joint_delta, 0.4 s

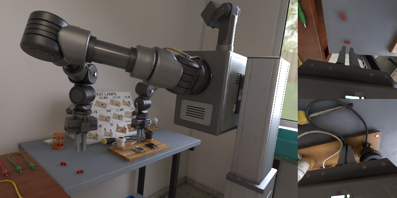R joints 96 -2 -121 92 -59 5 4, 482 -20 31, 0 0 -100, -1 -100 0, 4. L joints 113 61 -129 127 -68 -2 -39, 392 400 97, 0 0 -100, -18 -98 0, 12. Torso joints 745. Base. Camera -284 787 403, 66 -74 -12, -73 -67 9

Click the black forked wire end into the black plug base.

R535509545617467482597496 L500500500500500500499500 B500500500
